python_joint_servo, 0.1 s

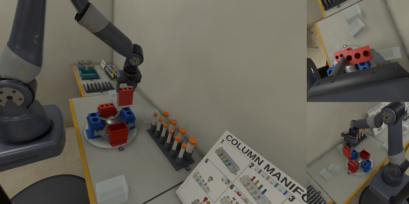R joints 2 29 96 29 57 76, 477 78 1007, 4 41 -91, 100 -9 0, 76. Torso joints 540. Base. Camera 195 -583 1363, 50 70 -50, 85 -50 15
arm.servo_j([0.035, 0.505, 1.676, 0.515, 0.997, 1.334])
arm.gripper.move(0.076)
torso.move(0.540)
base.move(0.000, 0.000, 0.000)

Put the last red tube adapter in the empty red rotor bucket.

arm.servo_j([0.157, 0.445, 1.736, 0.489, 1.057, 1.211])
arm.gripper.move(0.070)
